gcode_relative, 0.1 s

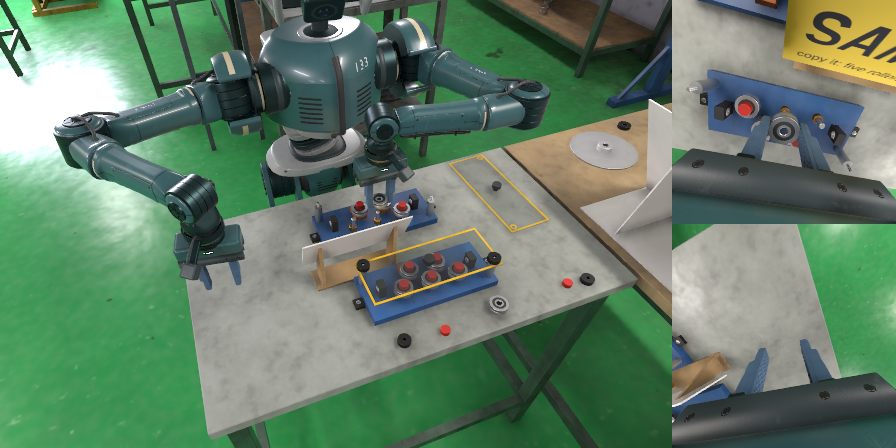R 420 -343 991, 1 1 -100, -17 -98 -1, 45. L 292 38 957, 0 2 -100, -1 -100 -2, 38. Base. Camera 972 -290 1656, -66 21 -72, 34 94 -3

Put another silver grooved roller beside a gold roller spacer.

T2 G91 G1 X0.4 Y0.6 Z-2.9 A0.0 B0.0 C0.0 S30.4
